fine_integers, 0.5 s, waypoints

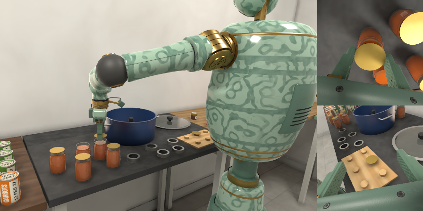R 325 -264 190, 34 89 -29, 93 -36 0, 90. L 392 464 111, 0 0 -100, -88 47 0, 50. Base. Camera -463 811 479, 78 -58 -25, -59 -81 6
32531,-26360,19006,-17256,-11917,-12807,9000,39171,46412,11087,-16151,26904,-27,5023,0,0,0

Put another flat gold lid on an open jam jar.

32527,-26350,19052,-17239,-11966,-12849,9000,39148,46386,10085,-16104,26918,-21,4029,0,3,10
